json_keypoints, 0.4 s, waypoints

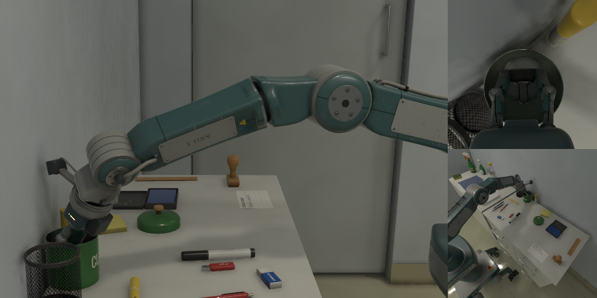R 797 72 62, 45 -33 -83, -56 -83 2, 31. Base. Camera 562 1057 482, -2 -97 -25, -100 2 1
{"arm": {"points": [743.1, 111.4, 161.8, 811.6, 93.2, 61.7, 782.8, 51.0, 62.6]}, "base": [0.0, 0.0, 0.000]}

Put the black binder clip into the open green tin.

{"arm": {"points": [742.2, 111.6, 140.3, 815.0, 99.5, 40.0, 777.7, 45.0, 41.3]}, "base": [0.0, 0.3, 0.000]}
